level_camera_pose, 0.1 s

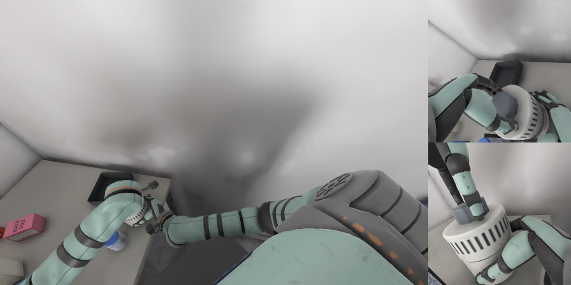R -265 634 218, -90 42 -8, -8 0 100, 81, tips 12 -9 104, 17 87 105, 4 86 106. L -274 553 218, 0 100 0, 84 0 -54, 53, tips 12 -6 105, 18 -71 106, 3 -72 106. Base. Camera 1461, 2 75 67, 100 -2 0
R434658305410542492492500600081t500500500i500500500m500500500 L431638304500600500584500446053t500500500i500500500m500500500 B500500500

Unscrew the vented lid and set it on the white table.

R434659305410542493492500600067t501547499i499472503m500480500 L431638305500600500584500446062t501504500i500494499m500494499
